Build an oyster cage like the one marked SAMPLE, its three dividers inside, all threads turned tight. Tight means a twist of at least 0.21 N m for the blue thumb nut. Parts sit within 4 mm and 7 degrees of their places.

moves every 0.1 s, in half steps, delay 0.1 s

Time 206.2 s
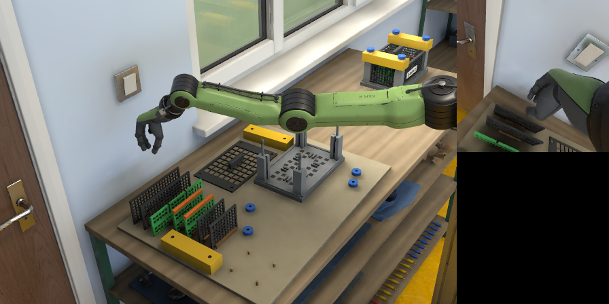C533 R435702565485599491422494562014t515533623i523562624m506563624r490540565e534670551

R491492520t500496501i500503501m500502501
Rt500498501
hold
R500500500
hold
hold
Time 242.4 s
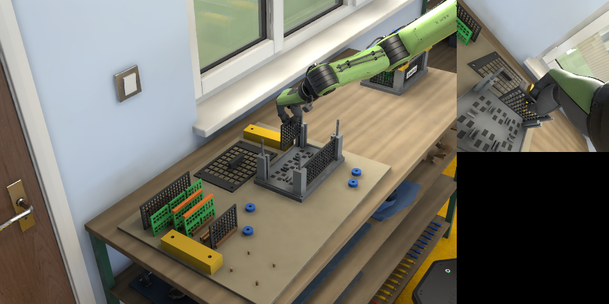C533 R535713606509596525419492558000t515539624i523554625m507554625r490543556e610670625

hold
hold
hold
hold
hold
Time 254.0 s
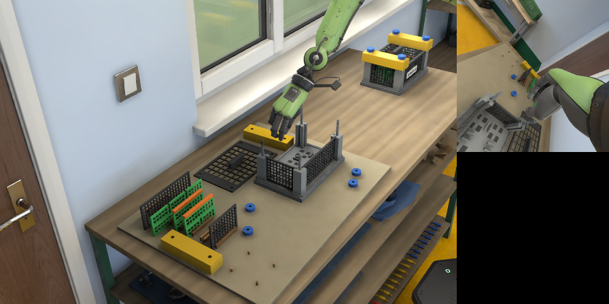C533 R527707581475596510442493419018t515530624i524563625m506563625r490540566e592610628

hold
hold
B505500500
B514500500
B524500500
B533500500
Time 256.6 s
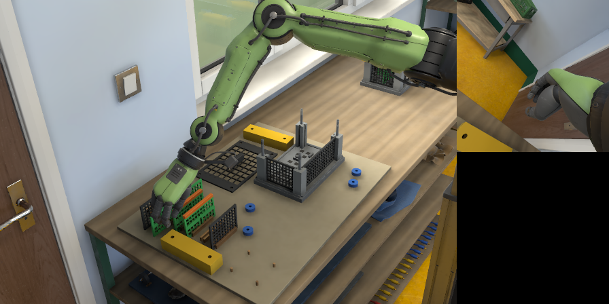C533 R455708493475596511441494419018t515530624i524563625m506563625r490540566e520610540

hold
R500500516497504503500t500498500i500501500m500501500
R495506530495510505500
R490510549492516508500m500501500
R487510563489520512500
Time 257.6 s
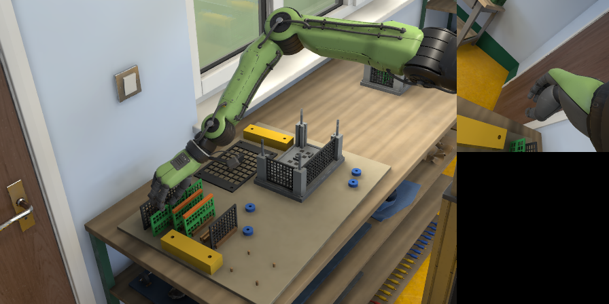C533 R451712515462592507424474440021t515529624i524564625m506565625r490540566e531630566

R479526561494534515500
R478530556495538513500
R477530554498540510500
R476530548499540506500
R473528545499542504500
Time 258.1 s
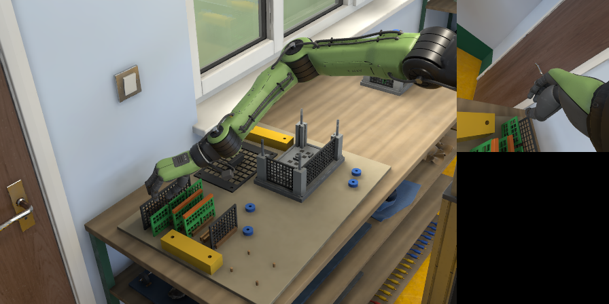C533 R445719531457589517412463469021t515529624i524564625m506565625r490540566e541654570

R473524543502542500500
R475520543502542499500
R479516542501540494500
R481514543502540492500
R485510544502540490500
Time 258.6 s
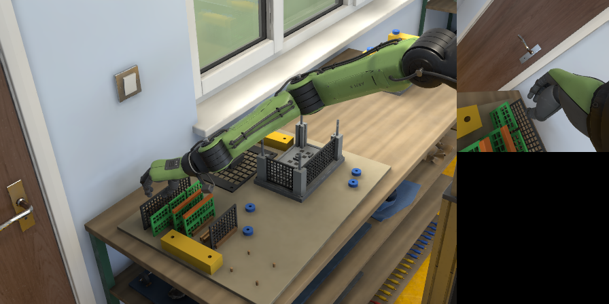C533 R439726543468589532406465503021t515529624i524564625m506565625r490540566e541670558

R490508543501540488500
R496506540499538485500
R501502539497538485500
R505500538498536483500
R508496537496534483500
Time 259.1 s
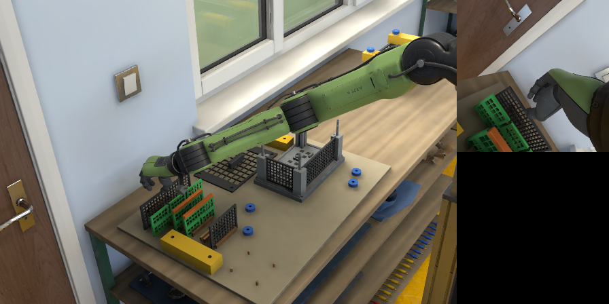C533 R438729554492592538410477536021t515529624i524564625m506565625r490540566e534671543

R512496534494530484500
R514496528495526486500
R513494522497518489500
R511494515496514491500
R508496508
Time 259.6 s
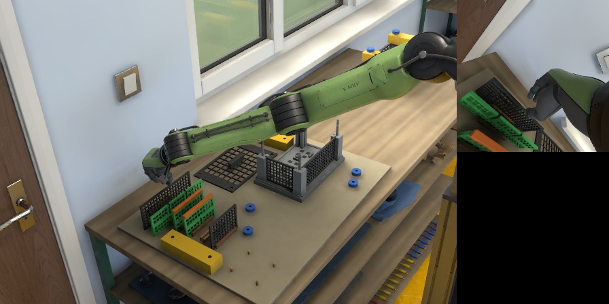C533 R442728561512594533418491557021t515529624i524564625m506565625r490540566e528665535

R503498503
hold
hold
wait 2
R498494500
R498490500
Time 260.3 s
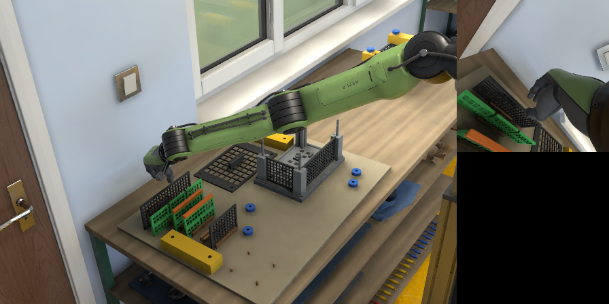C533 R443728562514594532419492559021t515529624i524564625m506565625r490540566e528665535

R496488499
R496490499
hold
hold
hold
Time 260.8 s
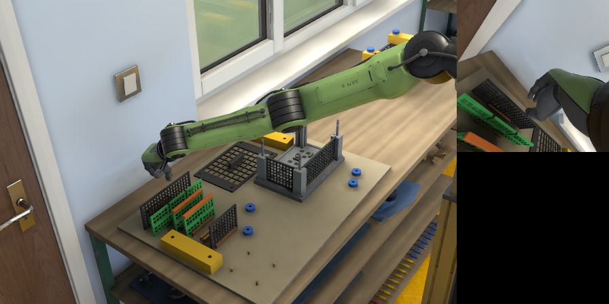C533 R442726562514594532419492558021t515529624i524564625m506565625r490540566e527664535

R500504498
R500516498e500518500
R500534500e500536500
R500548500e500548500
R498552500e500546498
R500548500e500546500
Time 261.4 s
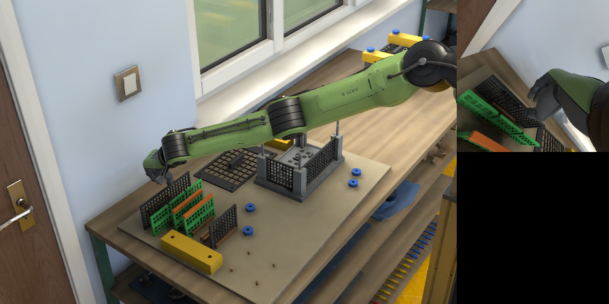C533 R442734561514594532419492558021t515529624i524564625m506565625r490540566e527673535

R500536500e500542500
R500520500e500524502
hold
hold
hold
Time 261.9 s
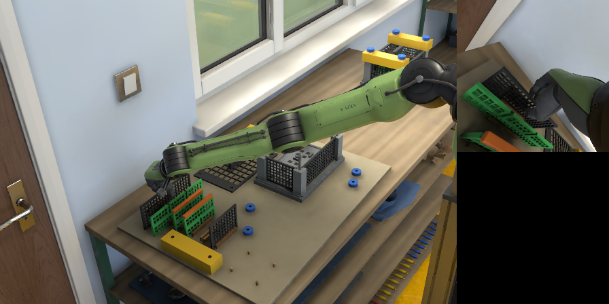C533 R442740562514594532419492558021t515529624i524564625m506565625r490540566e527678535

R502500499
Rt500502500i500498500m500498500
Rt500505500i500495500m500495500
Rt500505500i500495500m500495500
Rt500505500i500495500m500495500
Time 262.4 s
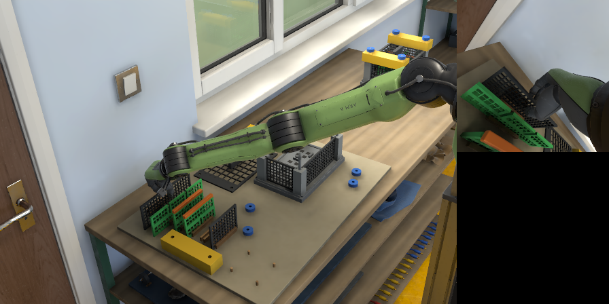C533 R442740561514594532419492559013t515532624i524560625m506561625r490540566e527679535

Rt500504500i500495500m500495500
Rt500504500i500495500m500495500
Rt500504500i500494500m500495500
Rt500505500i500494500m500495500
Rt500503499i499498499m500498499
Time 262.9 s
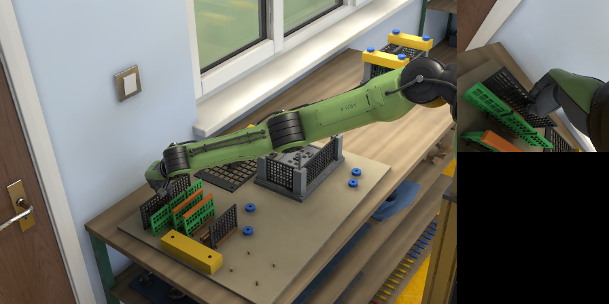C533 R442740561514594532419492558002t515537625i525554626m507554626r490540566e527679535

Rt501509497i498497498m499497498r500500498
Rt502514494i498495496m499495496r500500497
Rt502514494i499494497r500500497
Rt502514495i499492497m500493497r500500497
Rt501513496r500500497
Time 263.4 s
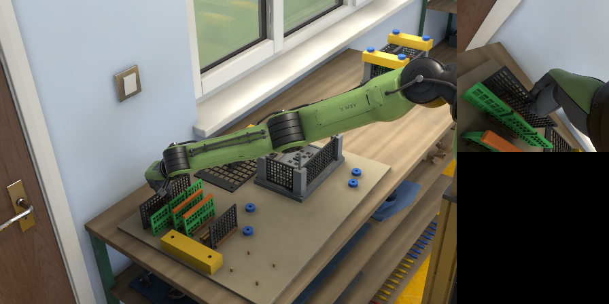C533 R442740561514594532419492559000t515539624i524554625m506554625r490540563e527679535

Rr500500497
Rr500501497
R500494500
R500482500t501514495r500501497e500482500
R500466500e500464500
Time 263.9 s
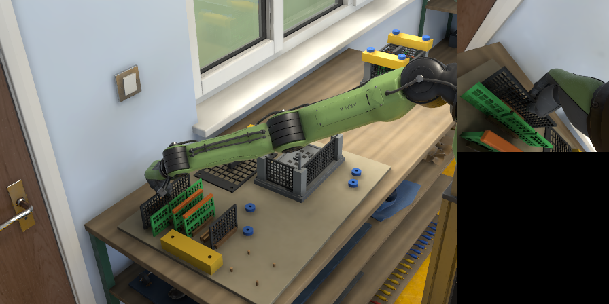C533 R442739561514594532419492558000t515538624i524553625m507554625r490542558e527677535

R502452500e500454500
R502444499i498493498r500501499e500452502
R502442500e500452502
R502446500e500452502
R502452500e500452500
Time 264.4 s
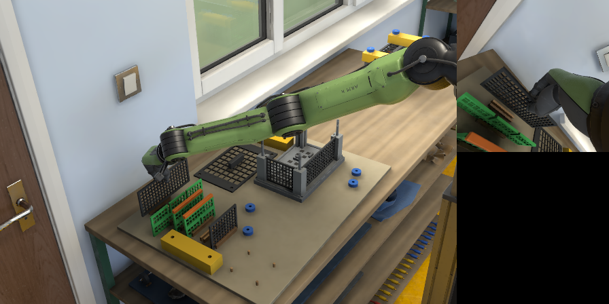C533 R442725561515593532419492559000t515538624i524553626m507554625r490543556e527665536

R502454500e500454500
R502454500e500454500
R502452499e500454500
R502456499e500454500
R502466500e500458498
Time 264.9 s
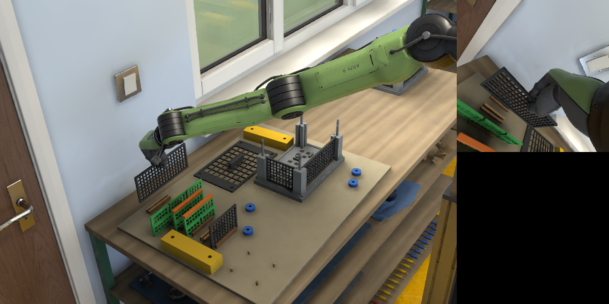C533 R442713561514594532419492559000t515538624i524553626m507554625r490543556e527652536

R502482500
hold
hold
hold
hold
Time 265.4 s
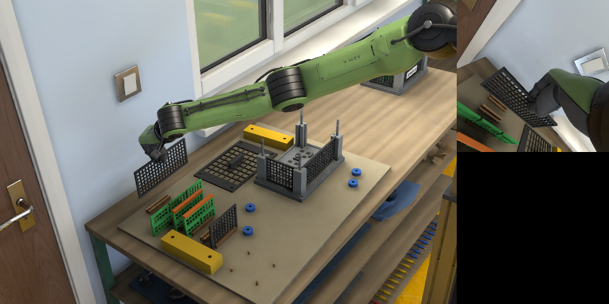C533 R442711561514594532419492559000t515538624i524553626m507554625r490543556e527650535

R500498498 B501500499
B504500499
B512500500
B523500500
B534500500
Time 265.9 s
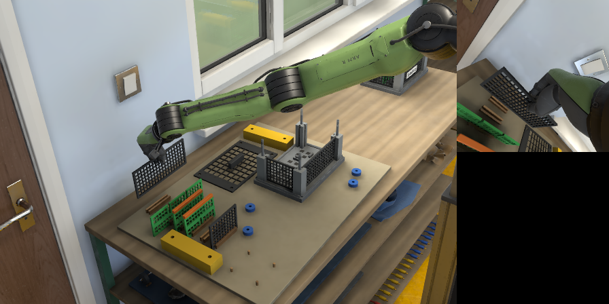C533 R439711559514594531419492559000t515538624i524553626m507554625r490543556e524649532

B544500500
B553500500
B560500500
B564500500
B567500500
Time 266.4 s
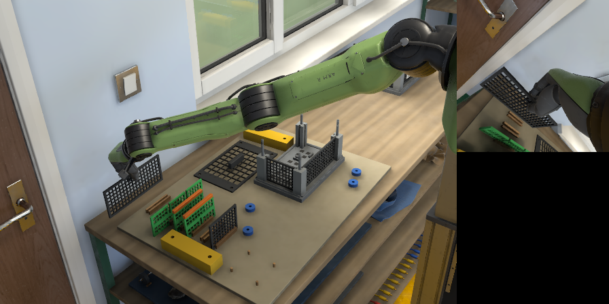C533 R421711536514594532419492558000t515538624i524553626m507554625r490543556e507649510

Rt502514495i498493497 B570500500
B570500500
B567500500
B562500500
B556500500
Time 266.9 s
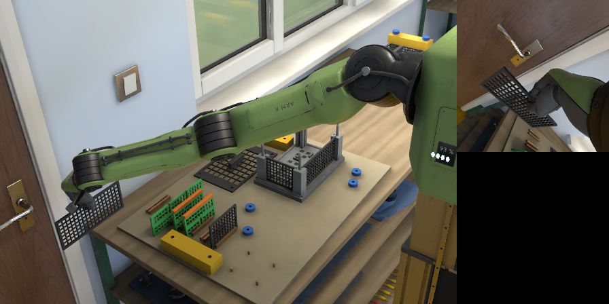C533 R398711508514594532419492558000t515538624i524553625m507554625r490543556e484650483

B548500500
B539500500
B529500500
B518500500
hold
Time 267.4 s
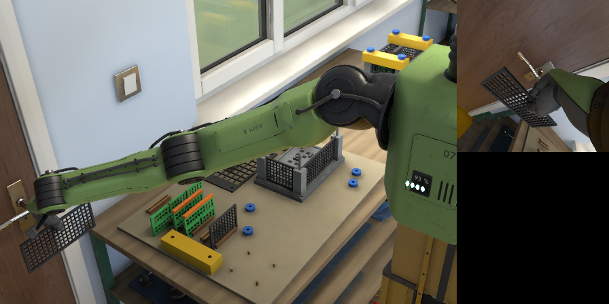C533 R386711494515594532419492559000t515538624i524553625m507554625r490543556e473650468

hold
hold
hold
hold
hold
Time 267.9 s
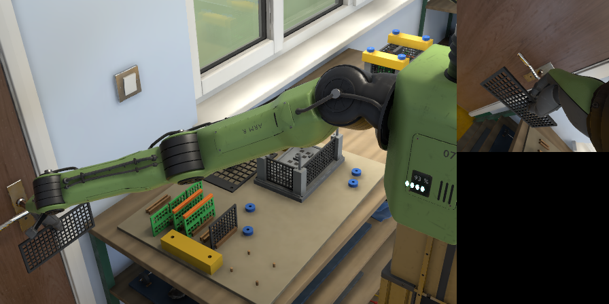C533 R387711494514594532419492559000t515538624i524553625m507554625r490543556e473649468

R500496500
R502486500e500488500
R502478500e500480500
R502482500e500482500
hold
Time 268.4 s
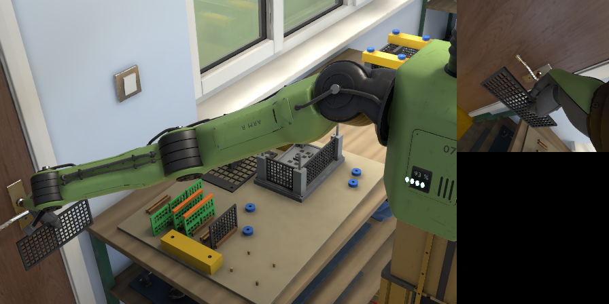C533 R387708494514594532419492559000t515538624i524553625m507554625r490543556e472646468

hold
R500498502
R501480513503504497500
R505456530505508495500
R507432547506512491500
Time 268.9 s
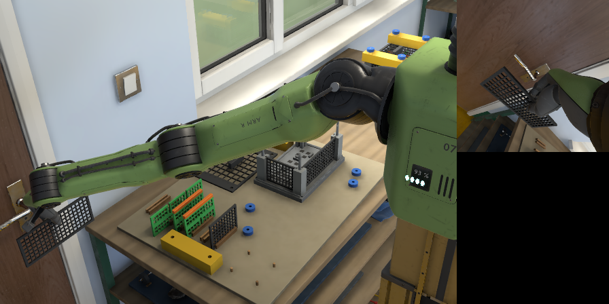C533 R387704497517593533421493561000t515538624i524553625m507554625r490543556e472645469

R511420558505516489500
R513412565505516489500
R517412564503516488500
R521412565501514488500
R523414565500512490500
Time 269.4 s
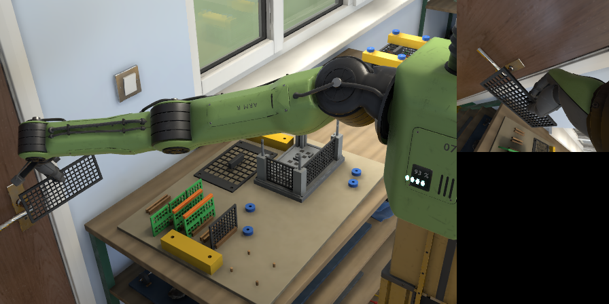C533 R391682513530590532429498571000t515538624i524553625m507554625r490543556e468632474

R527414566498512491500
R529416567496510491500
R533418568494508490500
R537420569492506492500
R541422570489506493500
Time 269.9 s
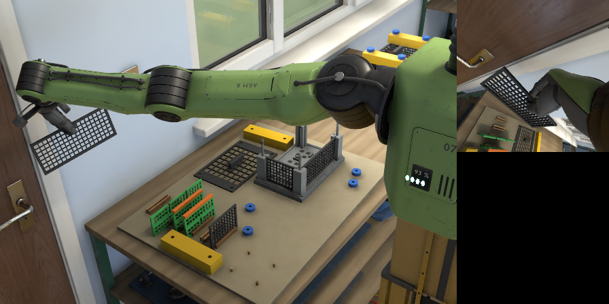C533 R400660531540588526435507576000t515538624i524553625m507554625r490543556e468618483

R544426572487504495500
R548430573484500496500
R554434575484498498500
R557440578484494500500
R561446581481492504500
